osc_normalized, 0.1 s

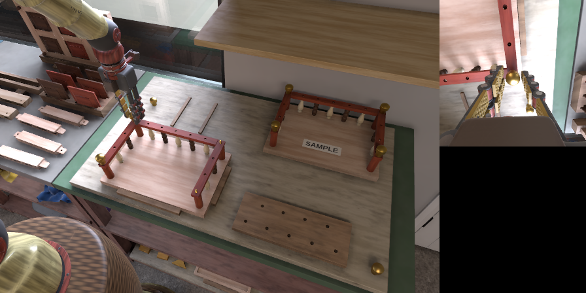R 566 -54 946, 0 0 -100, 32 95 0, 34. Camera -93 -439 1623, 62 11 -77, 11 -99 -5

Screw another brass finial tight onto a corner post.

[0.000, 0.000, 0.000, 0.000, 0.000, 0.000, 0.79]
